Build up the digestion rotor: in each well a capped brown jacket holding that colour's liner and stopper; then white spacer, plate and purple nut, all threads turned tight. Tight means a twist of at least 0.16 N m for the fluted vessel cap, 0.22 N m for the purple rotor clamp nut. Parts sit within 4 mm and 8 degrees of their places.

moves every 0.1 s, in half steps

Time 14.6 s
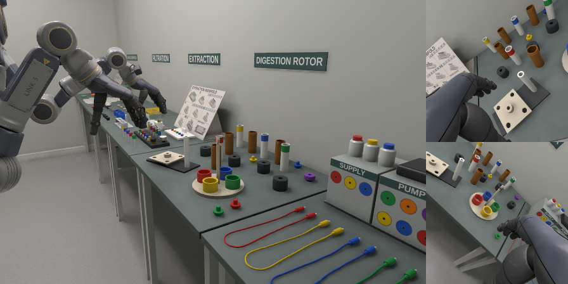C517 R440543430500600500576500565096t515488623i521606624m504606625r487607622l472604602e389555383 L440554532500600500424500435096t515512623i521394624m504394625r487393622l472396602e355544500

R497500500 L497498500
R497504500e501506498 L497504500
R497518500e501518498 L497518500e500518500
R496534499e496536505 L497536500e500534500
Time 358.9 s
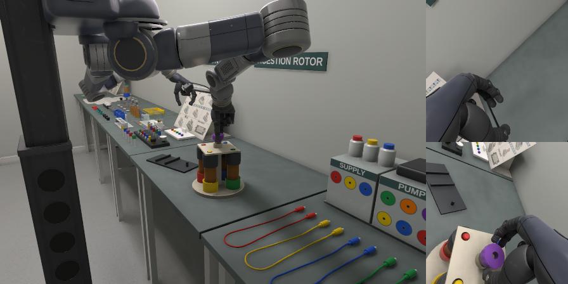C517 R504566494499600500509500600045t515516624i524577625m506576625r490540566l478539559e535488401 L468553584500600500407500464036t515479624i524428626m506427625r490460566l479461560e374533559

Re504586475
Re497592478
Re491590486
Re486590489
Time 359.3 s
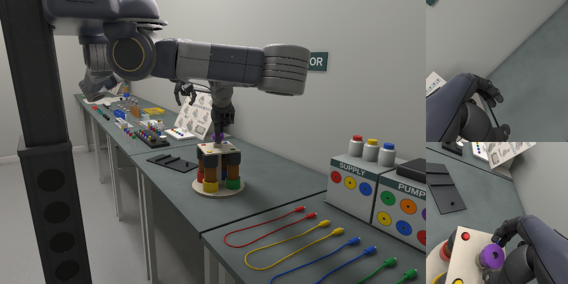C517 R504566494499600500509500600045t515516624i524577625m506576625r490540566l478539559e534508396 L468553584500600500407500464036t515479624i524428626m506427625r490460566l479461560e374533559

Re480590493
Re475590496
Re470586503
Re471574505
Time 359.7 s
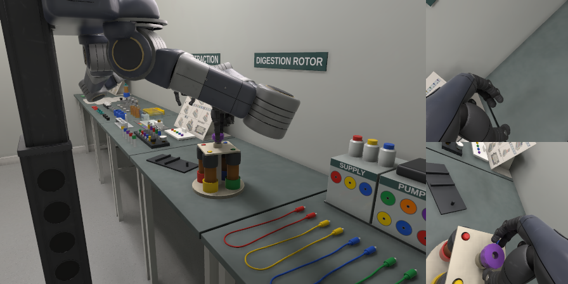C517 R504566494499600500509500600045t515516624i524577625m506576625r490540566l478539559e529527395 L468553584500600500407500464036t515479624i524428626m506427625r490460566l479461560e374533559

R500500497e481544506
hold
hold
R500500497498462499500
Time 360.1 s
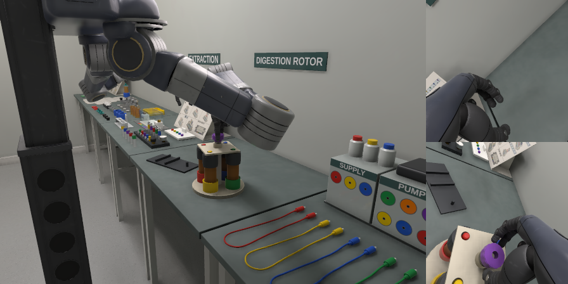C517 R504567494500600500505500600045t515516624i524577625m506576625r490540566l478539559e527533395 L468553584500600500407500464036t515479624i524428626m506427625r490460566l479461560e374533559

R497500498498424499500e517462498
R501498498502408501500
R501498498502406501500
R498498499502402501500t500505500i500496500m500495500
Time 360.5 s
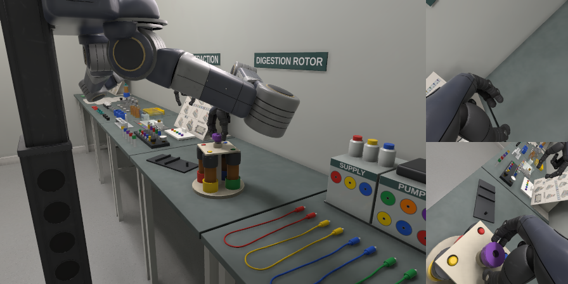C517 R505567494500600499449501586045t515516624i524577625m506576625r490540566l478539559e530527398 L468553584500600500407500464036t515479624i524428626m506427625r490460566l479461560e374533559

R498498499500396500500e515484576
R498498499502408501500t500505500i500496500m500495500
R498498499502448501500t500504500i499500500m500501500
Rt500503499i499499500m500498499
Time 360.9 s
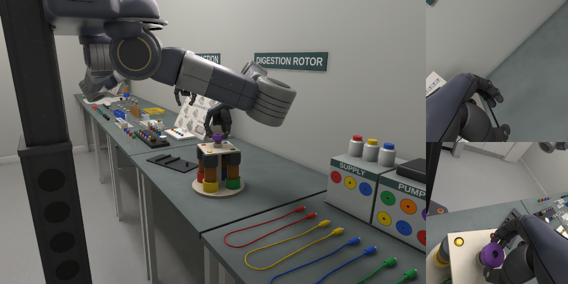C517 R504566494500600500408500540036t515521625i524573625m506573625r490540566l478539559e532525411 L468553584500600500407500464036t515479624i524428626m506427625r490460566l479461560e374533559

R496504495t501519495i499492498m500491497r500500498l500500499
R496506495501518498500t503533488i499484496m499484494r500500497l501500497
R497506498501560498500t504538485i498481495m499481493e495508446
R497504498500594500500t505537485r500500497l501501497
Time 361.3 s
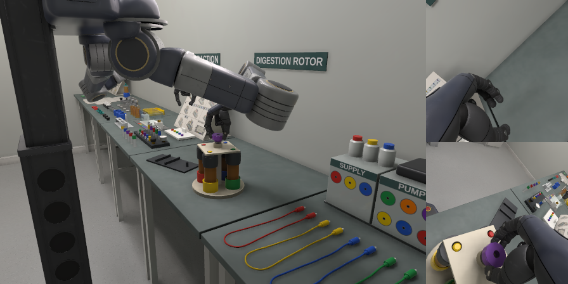C517 R504567494500600500424500565031t514524624i524570625m506571624r490540563l479539556e531526406 L468553584500600500407500464036t515479624i524428626m506427625r490460566l479461560e374533559

R497504498500602500500t505538485r500500497
R498504499500598500500t505535486i498484496m500482494l500500498e483518450
R498504499500594500500t504532489i499485497m500484495r500500497l500500498
R498504499500592500500t504528491i499487497m500486496l500500498
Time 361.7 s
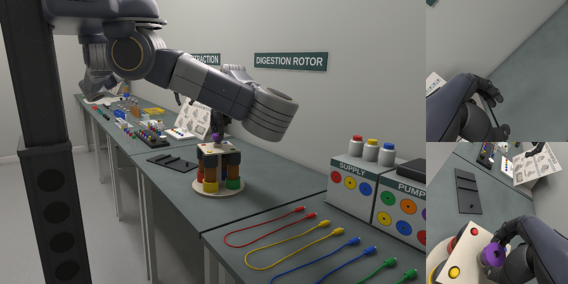C517 R504567494500600499485501599031t514524624i524570625m507571624r490540559l479540554e528529395 L468553584500600500407500464036t515479624i524428626m506427625r490460566l479461560e374533559

R498504499501592498500t503525493i499489498m499488497r500501497l500501498
R497504500501594498500t503521494i498491498m499489497l500501498
R498504499500600500500t503518496i499493499m499491498
R500504500500606500500t503517496r499501499l500501499
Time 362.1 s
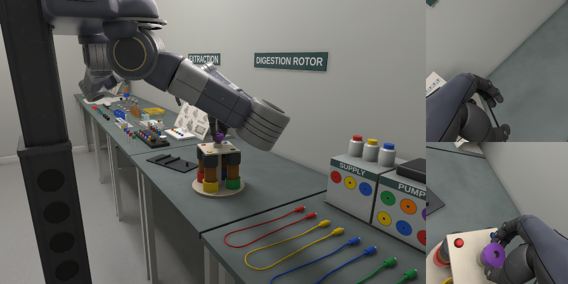C517 R504567494499600499553501584032t515523624i524571625m506571625r490541557l478541551e526535402 L468553584500600500407500464036t515479624i524428626m506427625r490460566l479461560e374533559

R500502500501602498500t503518495i499492498e486532605
R498502499501582498500t503521494i499492498m500491497r500501499
R498502499501562498500t503523494i499491498m500490497r500502499
R500502497500552500500t504526492i499490497m500488496
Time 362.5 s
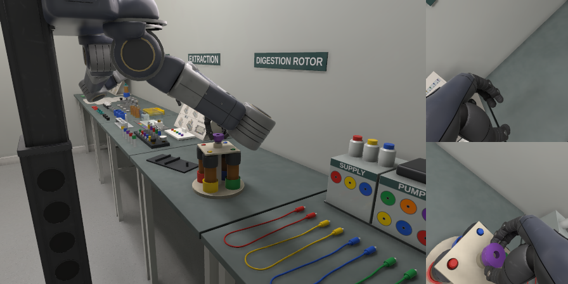C517 R504567494500600500590500543032t514523624i524570625m506570625r490543556l478542551e523541420 L468553584500600500407500464036t515479624i524428626m506427625r490460566l479461560e374533559

R498502499500548500500i499489497e503476552
R498500499500536500500t502513497i499495499m500494498r500499500e526440542
R501498498t500499500i500500501m499500500e523448523
R501496498t500498500i500502500m500501500e511476508
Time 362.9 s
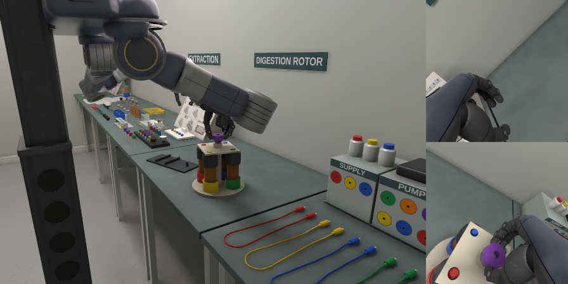C517 R504567494500600499597500524035t514521624i524571625m505571625r490542556l478542551e525534428 L468553584500600500407500464036t515479624i524428626m506427625r490460566l479461560e374533559

Rt500497500i500503500m500503500e503492502
R500496497501472498500t500497500i500504500m500504500e517476475
R500498497500428500500t500497500
R498500496499400502500m500502500r500500502l500499501
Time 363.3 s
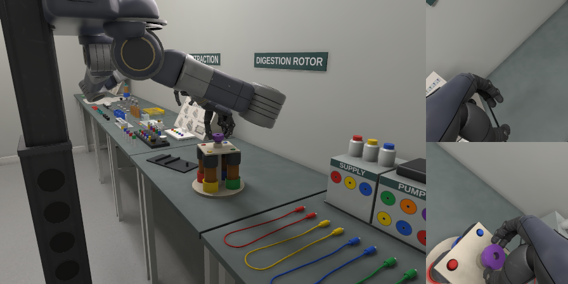C517 R504567494500600499583501556042t514518624i524575625m505575625r490542556l478542551e529529422 L468553584500600500407500464036t515479624i524428626m506427625r490460566l479461560e374533559

R499500494502390501500i500501500
R498498496502392501500t501499500i500501500m501501500r500499505l501498505e510464384
R497498498502400501500i500501500l501499504
R498498499502408501500i500501500
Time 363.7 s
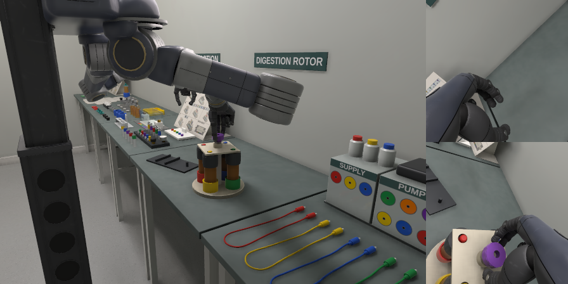C517 R504567494500600498521502598044t515517624i524576625m506576625r490541561l479540555e532522399 L468553584500600500407500464036t515479624i524428626m506427625r490460566l479461560e374533559

R500498500502414501500r500500502l500500502
R501498498502420501500r500500502
R501498498503420502500r500500502l500500502
R500496500503418502500r500500502
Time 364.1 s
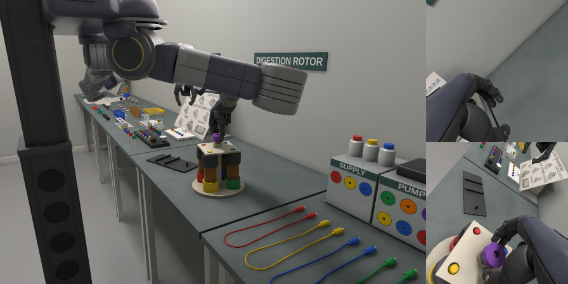C517 R504567494500600499461501592044t515517624i524576625m506576625r490541563l478540558e533516395 L468553584500600500407500464036t515479624i524428626m506427625r490460566l479461560e374533559

R497498500502414501500t500502500i500498500m500498500r500499503l501500502
R498498499500406500500t500505500i500495500m500496500e507510560
R498498499500398500500m500496500
R498498499502428501500t500504500i500495500m500496500
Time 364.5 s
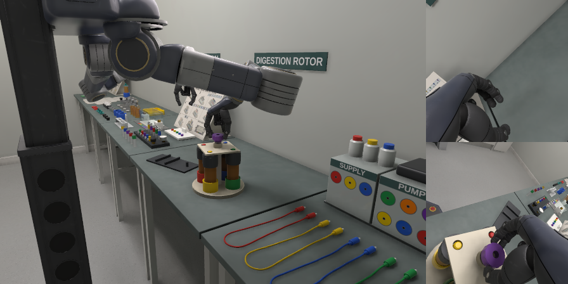C517 R504567494501600499415501552037t515521624i524573625m506573625r490540566l479539559e534518407 L468553584500600500407500464036t515479624i524428626m506427625r490460566l479461560e374533559

R497500498502470501500t500503500i499500500m500496500
R498502496t500504500i500498500m500499500
R498506496501502498500t501519496i499491498m500493498r500500498l500500499e501496498
R500508497500538500500t502529491i499486496m499488495r500500497l500500497e500498467
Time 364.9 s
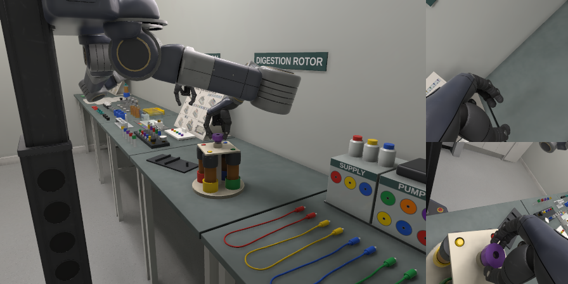C517 R504567494500600500410500544032t515523624i524570625m506570625r490540565l479539559e534519410 L468553584500600500407500464036t515479624i524428626m506427625r490460566l479461560e374533559

R500506497498582499500t503530490i498486496m499487495r500500497e496498432
R500504497500596500500t504531489i498485496m500487495r500500497l501500498
R500504497503592500500t504533488i498484496m500486495r500500497l501501498
R500504497500588500500t503530489i498485496m500487495r500500497l501501498
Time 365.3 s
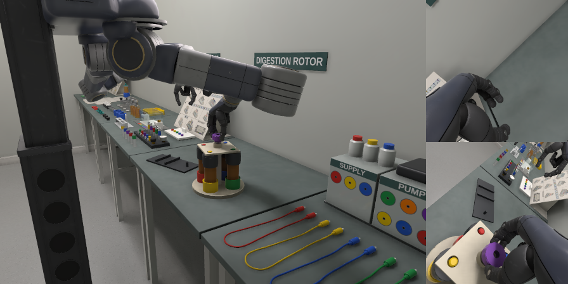C517 R504567494500600500457500590031t515524624i524570625m506570624r490540561l479540555e533517397 L468553584500600500407500464036t515479624i524428626m506427625r490460566l479461560e374533559

R497504498500584500500t503528491i498486496m500488496r500500497l500500498e497494478
R497504498500580500500t503524493i498487497m500489497r500500497l500500498
R497504498500582500500t503521494i498489498m500490498l500500498
R498504499500588500500t504519495i498491498m500491498r500501498l500501498
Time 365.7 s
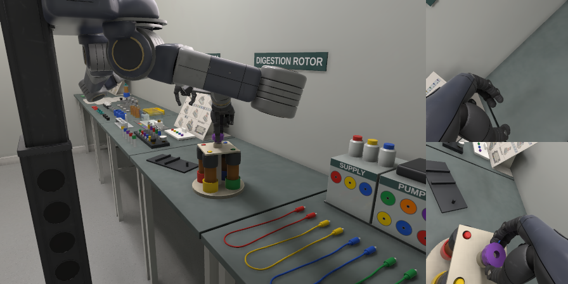C517 R504567494500600499517501599031t514524624i524570625m506571625r490540558l479540553e532518395 L468553584500600500407500464036t515479624i524428626m506427625r490460566l479461560e374533559

R498504499501594498500t503517496m500492498
R498502499501602498500t503516496i498491498m500493498l500501499
R500502500500610500500t503517496r499501499e489542614
R500502500500612500500t503520494i498490497m500491497
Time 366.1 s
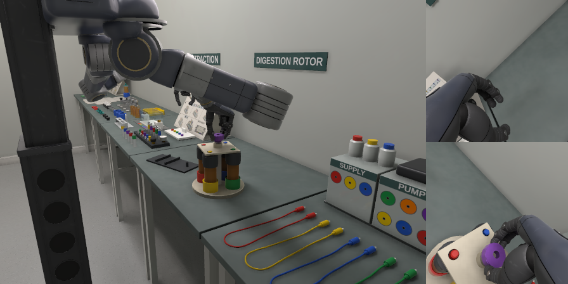C517 R504567494499600499580501559032t515523624i523570625m506570624r490541557l478541551e531528413 L468553584500600500407500464036t515479624i524428626m506427625r490460566l479461560e374533559

R498502499500604497500t502517496i499492498m500493498e478512619
R498498499500566497500t501506499i500498500m500498500r501500500e492484577
R498496499501526498500t500499500i500501500m500501500e501478531
R500496497t501498500i500502500m500502500
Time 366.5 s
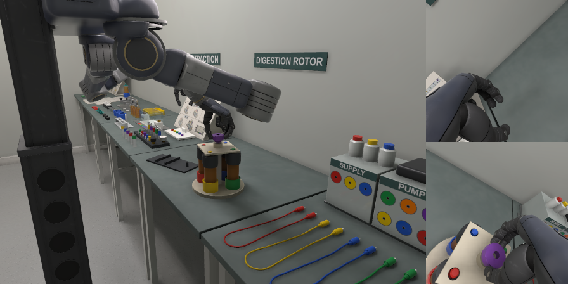C517 R504567494500600500597500523035t514521624i524572625m506572625r491541557l478542551e528527429 L468553584500600500407500464036t515479624i524428626m506427625r490460566l479461560e374533559

R500496497500494500500t501497500i500503500m500503500e508484496
R500498497500454500500t501497500i500504500m500504500e523466457
R500500497500412500500t500497500
R498498496500392500500t500497500r499499504l500498504
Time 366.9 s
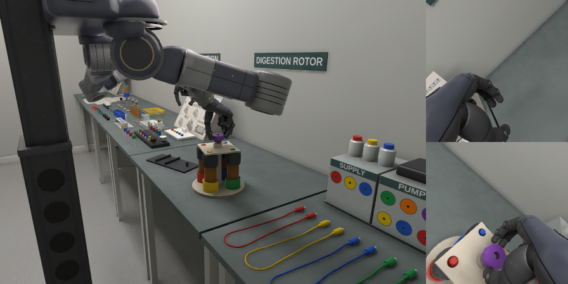C517 R504567494500600499578501562042t515518624i524576625m506576625r491541557l479541551e532522420 L468553584500600500407500464036t515479624i524428626m506427625r490460566l479461560e374533559

R499498494502390501500i500501500l500499503
R498498496502398501500m500501500r499501505l501497504
R498498499502406501500r500500505l501499505e502452424
R498498499502412501500
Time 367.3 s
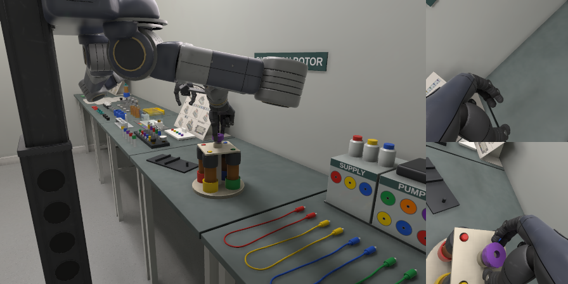C517 R504567494500600498516502599044t515517624i524576625m506577625r490541564l479539558e534514399 L468553584500600500407500464036t515479624i524428626m506427625r490460566l479461560e374533559

R501498498502420501500r500499503
R501498498503426502500l500500501
R501498498503426502500r500500501
R500496500503424500500
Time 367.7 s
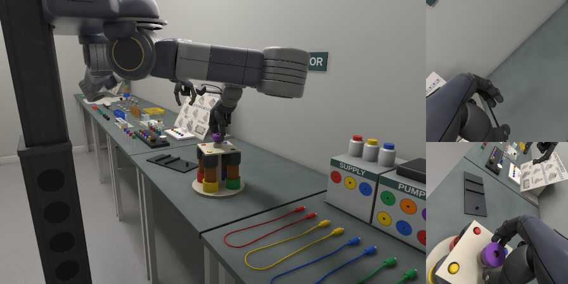C517 R504567494500600499460501592045t515517624i524576625m506577625r490540566l479539559e534509395 L468553584500600500407500464036t515479624i524428626m506427625r490460566l479461560e374533559

R497496500503420500500t500501500i500499500m500499500e495564534
R498498499500410500500t500505500i500496500m500496500
R497500498500400500500
R498498499502424501500t500504500i500496500m500496500
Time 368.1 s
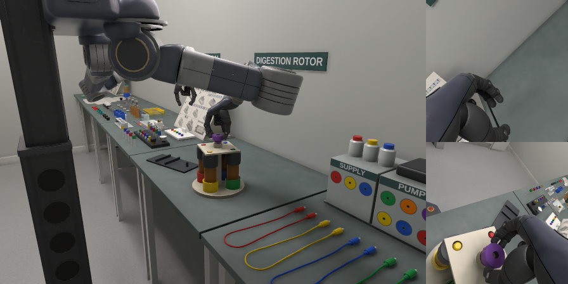C517 R504567494500600500416500554038t515520624i524573625m506574625r490540566l479539559e534518407 L468553584500600500407500464036t515479624i524428626m506427625r490460566l479461560e374533559

R498500499500466500500t500504500i500496500m500496500
R498500496t500501500i500499500m500498500
Rt501516497i499493499m500494499r500500499l500500499
Rt503531490i498486496m500488495r500500497l500500497
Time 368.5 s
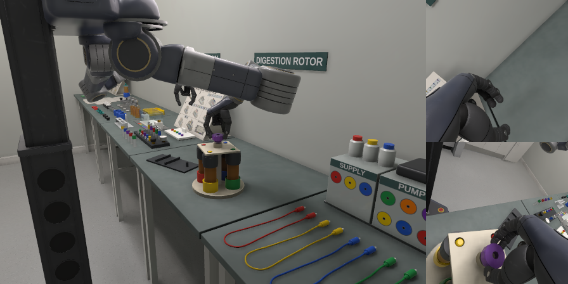C517 R504567494500600500409500540033t515522624i524571625m506570625r490540565l479539559e534518410 L468553584500600500407500464036t515479624i524428626m506427625r490460566l479461560e374533559

Rt504535487i498484495m500486494l501500497
Rt504534487i498483495m499485494r500500497
R497506498t503529490i498486496m499488495r500500497l501501497
R497510498500514500500t503523493i499489497m500490497
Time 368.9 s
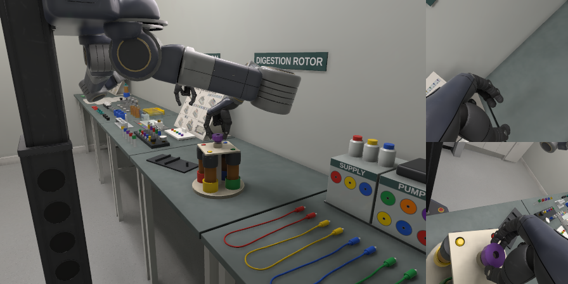C517 R504567494500600500409500541031t515524624i523570625m506569624r490540562l479539556e534519410 L468553584500600500407500464036t515479624i524428626m506427625r490460566l479461560e374533559

R500508497500554500500t503524493r500500497l500500498
R500508497500590500500t504526492i499489497r500500497l500500498e494500425
R500508497500596500500t504525493i498489498e495488431
R498508496500590500500t504524493m499491497r500501498l500501498e494490448
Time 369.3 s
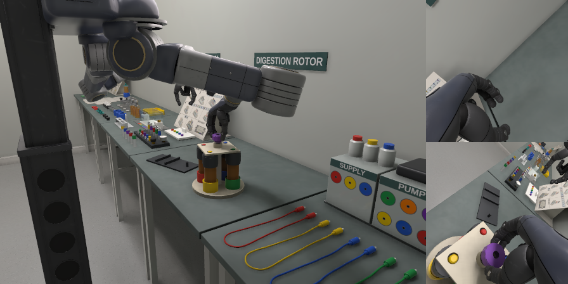C517 R504567494500600499449501586032t514523624i524570625m506570624r491540558l479540553e533518399 L468553584500600500407500464036t515479624i524428626m506427625r490460566l479461560e374533559

R498508496500586500500e494498465
R498508496500582500500l500501499e495504484
R497508498500580500500t504526492i499487497m500490497r499501499l500501499e496516502
R498508499500584500500e495534524
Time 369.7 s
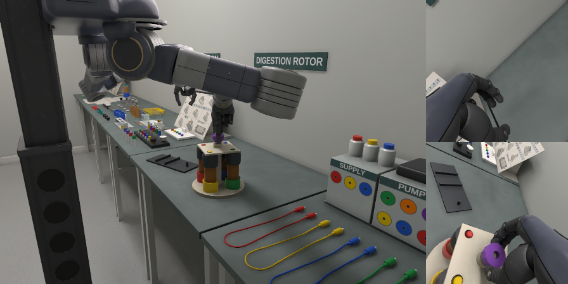C517 R504567494500600499507501600031t514524624i524570625m506570624r490541557l478541551e532518394 L468553584500600500407500464036t515479624i524428626m506427625r490460566l479461560e374533559

R498508499500590500500
R498508499500596497500m500489497r500502499l500501500
R498508499498604499500e491546601
R500506500500610500500e482542620
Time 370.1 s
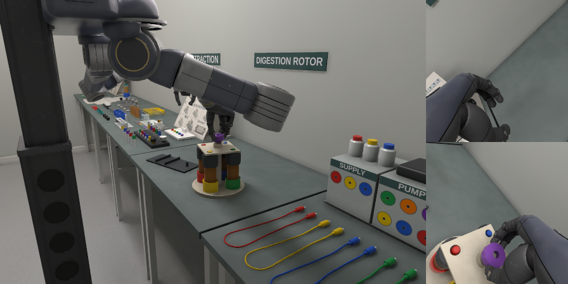C517 R504567494499600500572501569031t514524624i524570625m506570624r490543556l478542551e531528409 L468553584500600500407500464036t515479624i524428626m506427625r490460566l479461560e374533559

R500506500500612500500
R498506499498592499500t503515497i499493499m500494499e474518603
R498502499498550499500t500502500i500499500m500499500e492490557
R500500497t500499500i500501500m500501500
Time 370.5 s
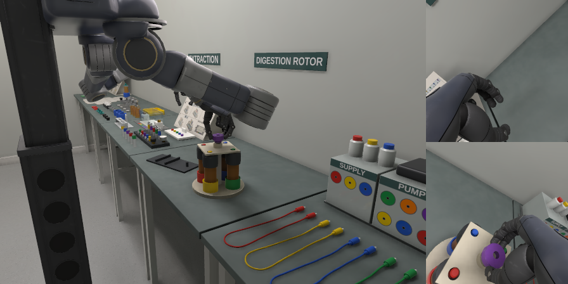C517 R504567494500600500597500523034t513522624i524571625m506571625r490543556l478542551e526531428 L468553584500600500407500464036t515479624i524428626m506427625r490460566l479461560e374533559

Rt501498500i500503500m500502500
R500500497500480500500t501497500i500504500m500504500e515476484
R498500499500436500500t501497500i500504500e533456437
R500500497500402500500i500502500
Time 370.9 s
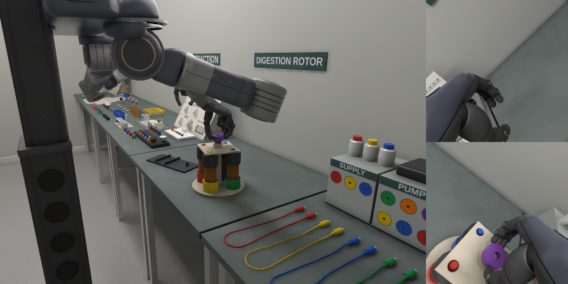C517 R504568494500600499585501552041t514519624i524575625m506575625r490543556l478542551e530526423 L468553584500600500407500464036t515479624i524428626m506427625r490460566l479461560e374533559

R499498494500390500500t500498500m500501500r500498504l501498502
R501498496502392501500t500498500i500501500m500501500l500499503
R500498497502400501500m500502500r500498507l501498506
R498498499502406501500l500499504
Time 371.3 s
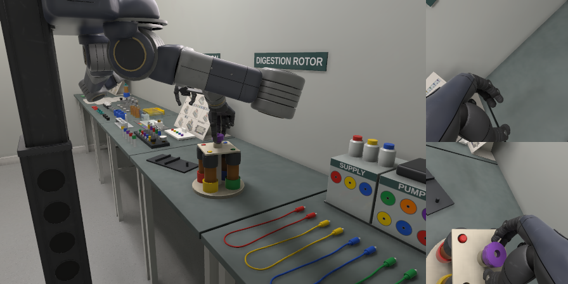C517 R504568493500600498524502597044t514517624i524576625m506576625r490540562l479540556e533519400 L468553584500600500407500464036t515479624i524428626m506427625r490460566l479461560e374533559

R500498500502414501500r500500504e504454458
R502496501504420501500r500500502l500500502
R503496500503424502500r500500502
R501498498502422501500
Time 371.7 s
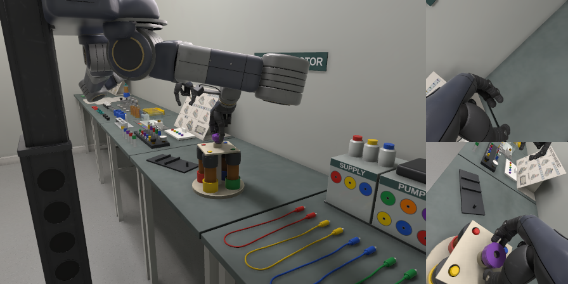C517 R504567494500600499465501594045t514517624i524576625m506577625r490540565l478540558e533512395 L468553584500600500407500464036t515479624i524428626m506427625r490460566l479461560e374533559

R498498499503418500500r500500501l500500501
R498498499502412501500t501505500i500495500m500496500l501499501
R498500499500402500500
R496500499500414500500m500496500
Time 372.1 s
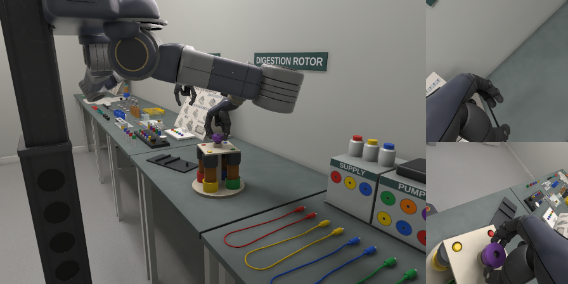C517 R504567494500600500414500551037t515521624i524572625m506573625r490540566l479539559e534517405 L468553584500600500407500464036t515479624i524428626m506427625r490460566l479461560e374533559

R497498498502452501500t500503500i500501500m500496500
R500500497t500498500m500496500
R500504497t499502500i499498500m501500500
R500506497500522497500t501517496i499490498m500494498r500500498l500501499
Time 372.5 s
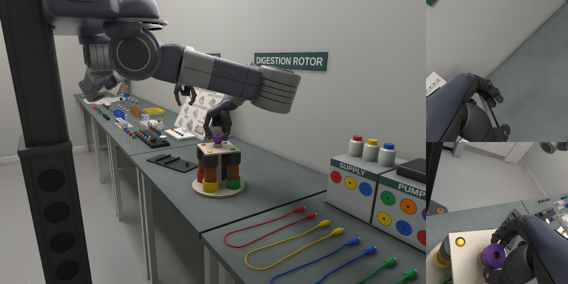C517 R504568494500600500409500542036t515520624i524572625m506571625r490540566l479539559e534518410 L468553584500600500407500464036t515479624i524428626m506427625r490460566l479461560e374533559

R500506497498566499500t503532490i498483496m500488495r500500497l500500497e498498446
R500502497500592500500t504538485i498481494m499483493
R500500497500590500500t504537486i498482495r500500497l501500497
R500500497501584498500t504537486i498481495m499482494r500500497
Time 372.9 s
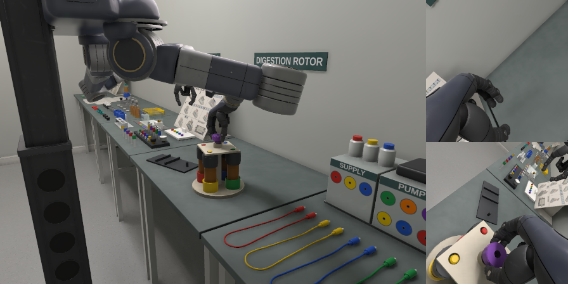C517 R504568494500600499451501587031t515524623i524570625m506570624r490540562l479539556e533517398 L468553584500600500407500464036t515479624i524428626m506427625r490460566l479461560e374533559

R498502499501580498500l501501498
R498502499500576500500t505532488i497483495m500484494r500500497l500500498e498498486
R500502497500576500500t504527491i497487496m500488496l500500498
R500502497500580500500t504522494i498489497m500490497r500501497l500500498
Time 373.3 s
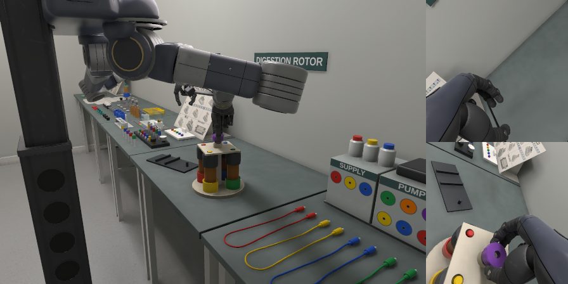C517 R504568494500600500506500600031t515524624i524570625m506570624r490540559l479539553e533516395 L468553584500600500407500464036t515479624i524428626m506427625r490460566l479461560e374533559

R498502499500586500500t504518496i498491498m500492498l500501498
R498500499500592500500t503516496i499492498
R498500499500600500500t503515497m500493498r499501499l500501499e493546592
R498502499500608500500t503517496l500501499
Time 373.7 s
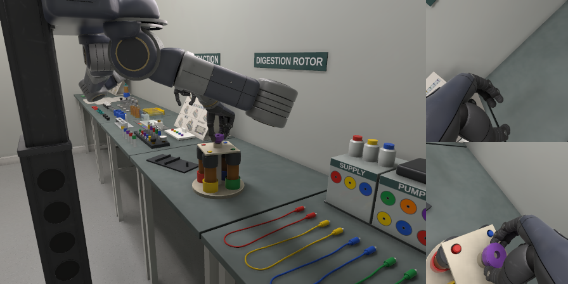C517 R504568494499600500569500572032t515522624i524569625m506570625r490541557l479541551e531525407 L468553584500600500407500464036t515479624i524428626m506427625r490460566l479461560e374533559

R498500499498612499500t503522495i498490498m500490497r499501499e475542626
R500500497498600499500t502515497i499493499m500493498e474518613
R500496497498558499500t501503500i500498500m500499500e489494567
R500494497t501499500i500501500m500501500r501499501l500499501
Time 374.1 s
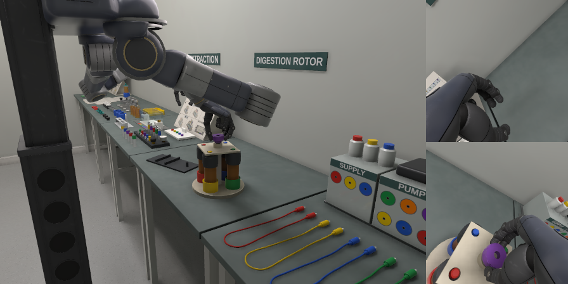C517 R504568494500600501597500524034t514521624i524570625m506571625r490542556l478541551e527530428 L468553584500600500407500464036t515479624i524428626m506427625r490460566l479461560e374533559

Rt501498500i500503500m500502500
R498496496498486499500t501497500i500504500m500503500e512474494
R498498496498446499500t500497500i500504500m500504500e529456449
R500500497499408502500t500497500i500503500r500500502l501500501
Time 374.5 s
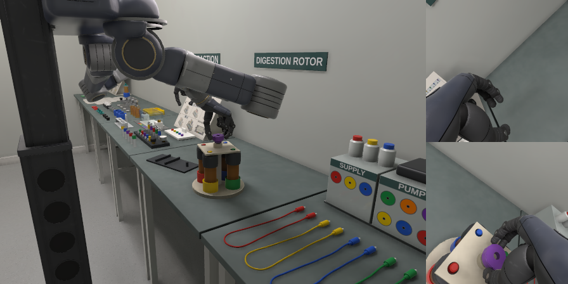C517 R504567495500600500587500549041t515518624i524574625m506575625r491541557l478540552e530524424 L468553584500600500407500464036t515479624i524428626m506427625r490460566l479461560e374533559

R499500494499392502500i500502500r500498503
R499500494500390500500i500502500m501501500r499499506l501499505
R499500494500398500500l500499504
R498498496502408501500
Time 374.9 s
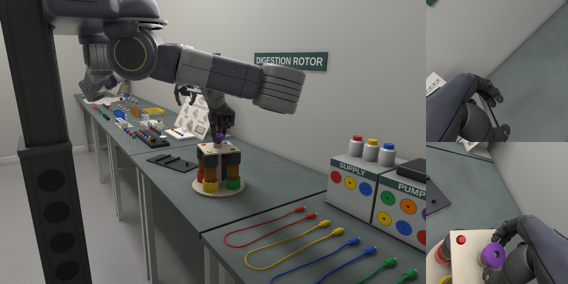C517 R504568494500600499536501593044t515517624i524576625m506576625r490540563l479539556e533517401 L468553584500600500407500464036t515479624i524428626m506427625r490460566l479461560e374533559

R498498499502416501500m500501500r500500502l500500502
R500498500502422501500r500500502
R501498498502426501500l500500502
R501498498502426501500l500500502
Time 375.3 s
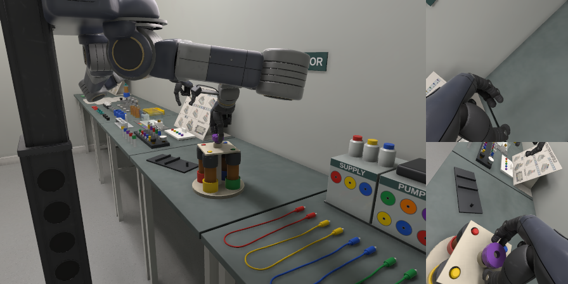C517 R504568494501600499471501596045t515517624i524577625m506577625r490540565l478539558e534510395 L468553584500600500407500464036t515479624i524428626m506427625r490460566l479461560e374533559

R500498500502422501500r500500501e499534522
R498498499502418501500t500504500i500497500m500497500e494562538
R497500498500408500500t500505500i500495500m500495500
R497500498500402500500t500505500i500495500m500495500
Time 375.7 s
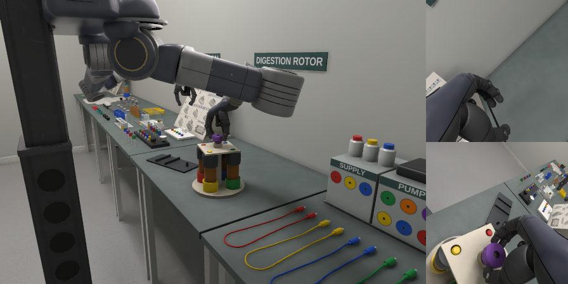C517 R504568494500600500419500559038t515520624i524573625m506573625r490540566l478539559e533519403 L468553584500600500407500464036t515479624i524428626m506427625r490460566l479461560e374533559

R498498499500432500500t500504500i500495500m500495500
R498498499500472500500t500500499i500499500m500499500
Rt501514497i499494498m500495498r500501499l501500499
Rt502529491i498487496m499488495r500500497l501500497
